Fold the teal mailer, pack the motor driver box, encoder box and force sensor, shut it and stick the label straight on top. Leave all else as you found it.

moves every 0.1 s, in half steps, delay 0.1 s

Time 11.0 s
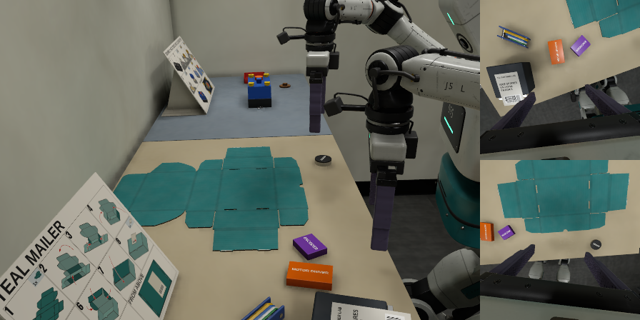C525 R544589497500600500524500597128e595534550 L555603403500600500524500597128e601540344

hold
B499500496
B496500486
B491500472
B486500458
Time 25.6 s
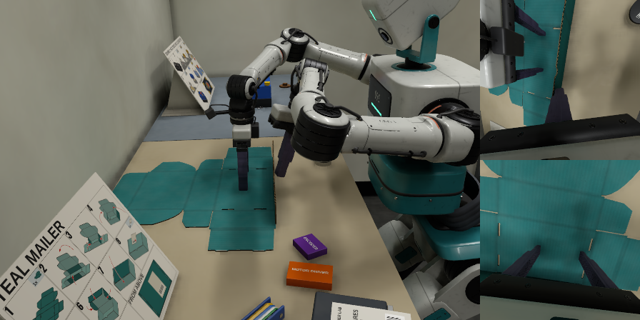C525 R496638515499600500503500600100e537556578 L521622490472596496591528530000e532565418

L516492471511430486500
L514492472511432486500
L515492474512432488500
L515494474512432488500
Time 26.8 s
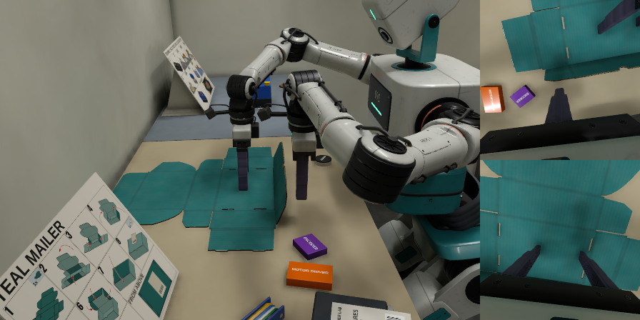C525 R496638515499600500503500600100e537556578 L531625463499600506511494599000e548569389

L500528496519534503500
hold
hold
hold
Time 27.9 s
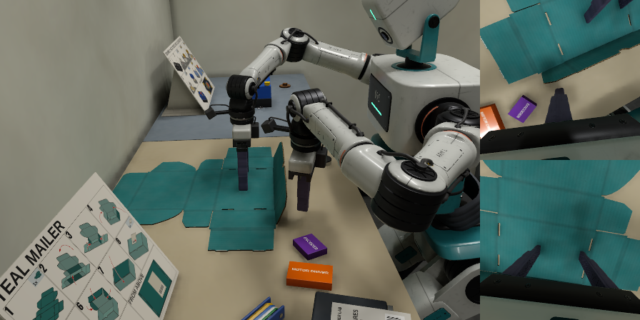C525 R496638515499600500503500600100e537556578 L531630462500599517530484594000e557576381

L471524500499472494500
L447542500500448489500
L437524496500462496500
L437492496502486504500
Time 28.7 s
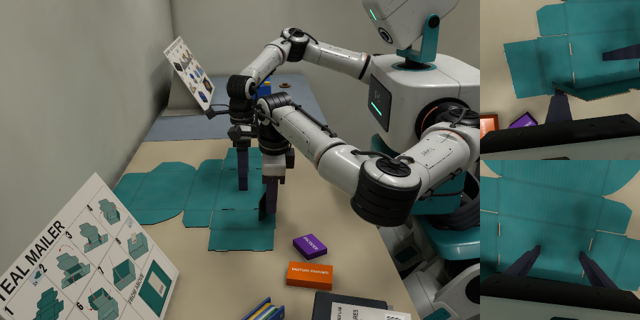C525 R496638515498600500503500600100e537556578 L511630464495598517505483598000e551577386

L471488557500498511500
L484494562500498511500
L502502563502498510500
L516508561502500510500
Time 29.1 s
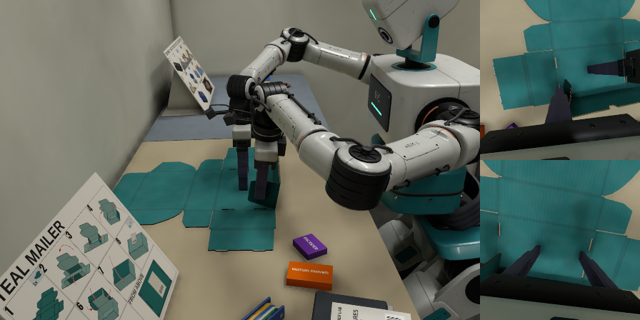C525 R496638515499600500503500600100e537556578 L506628476488598517504483598000e543575395

L532514551500500511500
L539516542502498510500e489498516
L526512523e495498509
Le499500503
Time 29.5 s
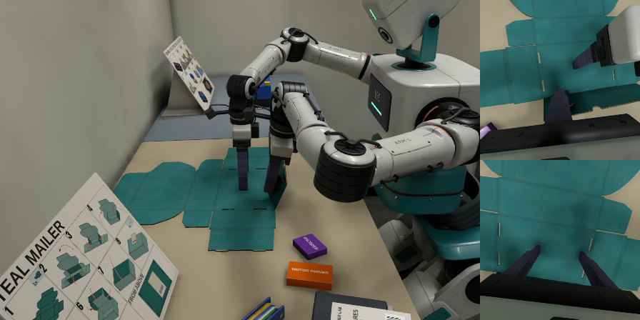C525 R497638515499600500503500600100e537556578 L513630487480596518505483598000e539575401

hold
hold
L498502501500500500500
hold
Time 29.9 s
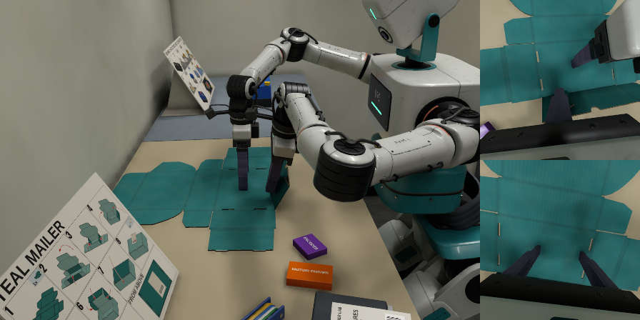C525 R497638515499600500503500600100e537556578 L513631487480596518505482598000e539575401

L500502500
L495496498
L474474492499500494500
L452452482500502489500
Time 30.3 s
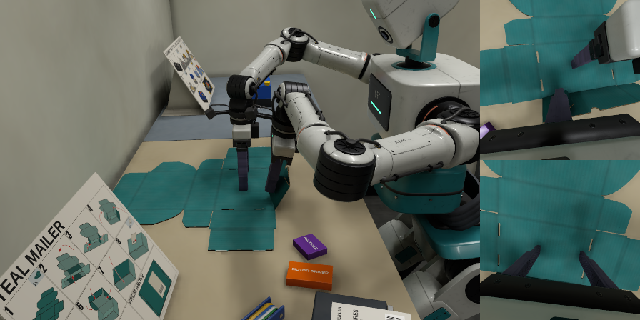C525 R497638515499600500503500600100e537556578 L513630486480596518505483598000e539575401

L451444465500504485500
L457444449498504481500
L462448440497504479500
L464456435498502481500
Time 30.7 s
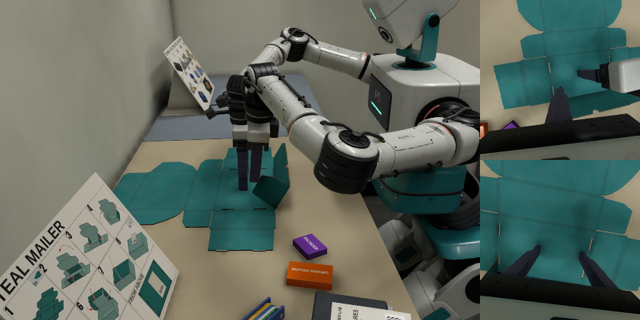C525 R497638515499600500503500600100e537556578 L503617478493598518505483598000e539571401

L449482431494502487500
L431512430491500495500
L423530431489500500500e495498509
L419536436488502503500
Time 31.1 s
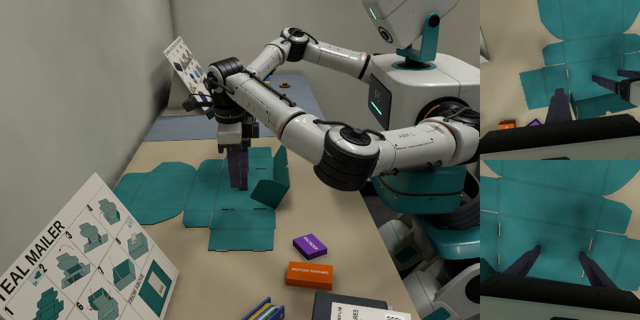C525 R497638515499600500503500600100e537556578 L491615463502599514505486599000e539570401

L416546450486508504500
L417558467486512502500
L424564488486516504500
L437562502486516504500
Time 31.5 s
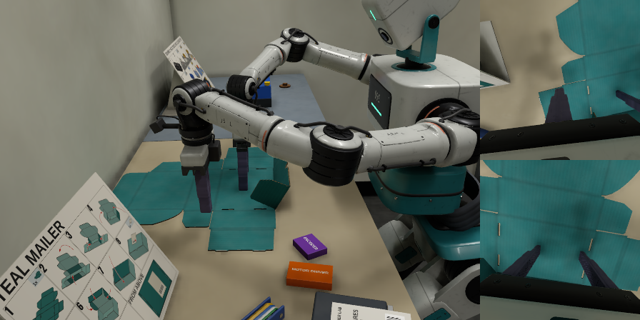C525 R497638515499600500503500600100e537556578 L474625453502600506512494599000e535571408

L459542505491510504500
L480520505495504504500
L492508501497502503500
hold
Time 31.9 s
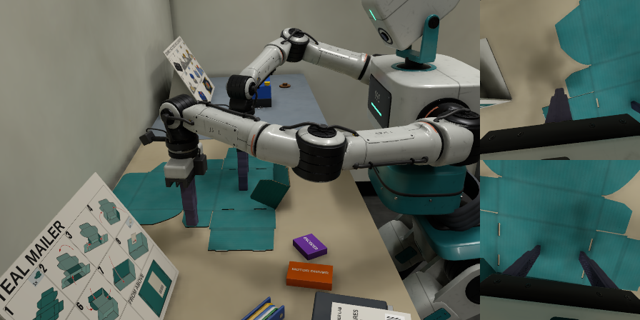C525 R497638515499600500503500600100e537556578 L467632454500600500519500598000e531574416

hold
hold
R505526496 L498514501
R501526493 L497526503
